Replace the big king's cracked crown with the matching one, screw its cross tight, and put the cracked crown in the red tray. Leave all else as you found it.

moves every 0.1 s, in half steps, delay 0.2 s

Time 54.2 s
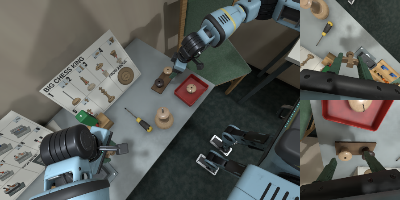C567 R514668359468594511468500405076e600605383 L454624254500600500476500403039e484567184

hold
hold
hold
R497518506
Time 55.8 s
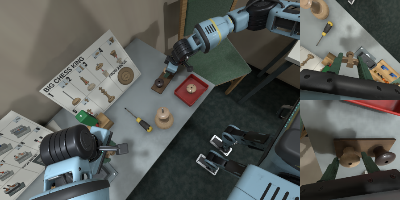C567 R507683367468594513464501407054e596612379 L454624254500600500476500403039e484567184

hold
hold
R500480500
R500460500
R500438500500496500500
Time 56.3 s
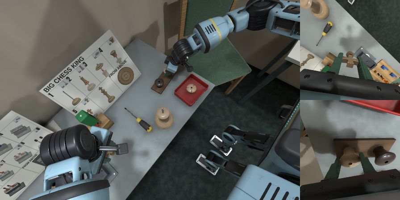C567 R507683367468594513464501407049e596612379 L454624254500600500476500403039e484567184

R499426494500490500500
R495416476500484500500
R495416452500482500500
R493424432500482500500
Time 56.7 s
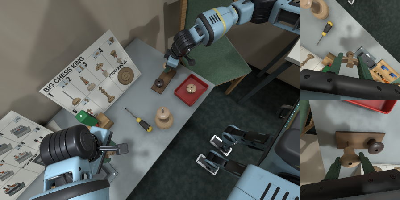C567 R506669366467594512468501405049e597606381 L454624254500600500476500403039e484567184

R489432421500484500500
R489438415500484498500
R489436415500484500500
R489436415500484500500
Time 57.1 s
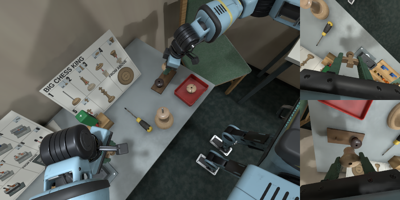C567 R505654354466594508479501402049e593598380 L454624254500600500476500403039e484567184

R491440414500484500500
R490444411500482500500
R488452407498482498500
R487462401498482500500
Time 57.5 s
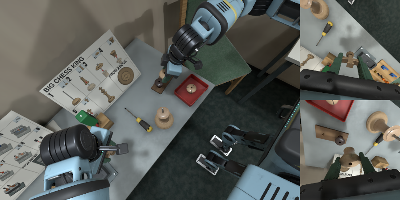C567 R502641335465594504491501400049e585591375 L454624254500600500476500403039e484567184

R487476399500484500500
R489490401500484500500
R490498407500484500500
R490502429500488500500
